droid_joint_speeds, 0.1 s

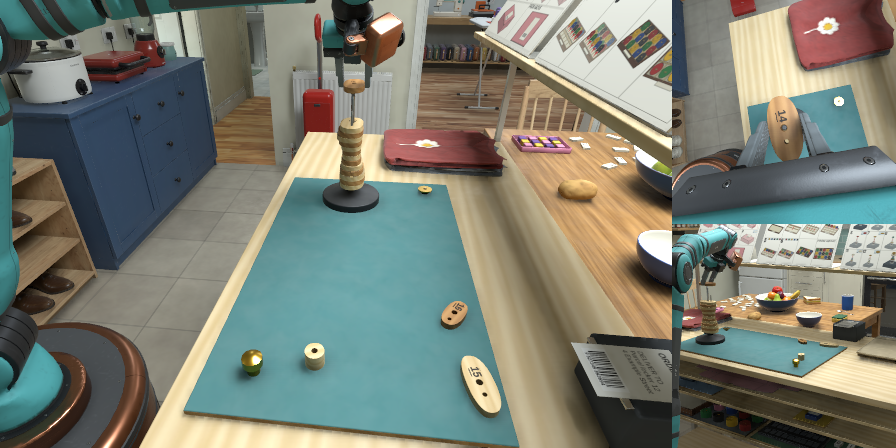R joints -13 14 72 29 82 110, 800 277 286, 8 51 -86, 99 -15 0, 43. Camera 717 -580 461, 5 85 -52, 100 -5 0

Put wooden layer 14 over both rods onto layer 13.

[0.00, -0.02, 0.08, 0.00, -0.05, -0.03, 0.70]
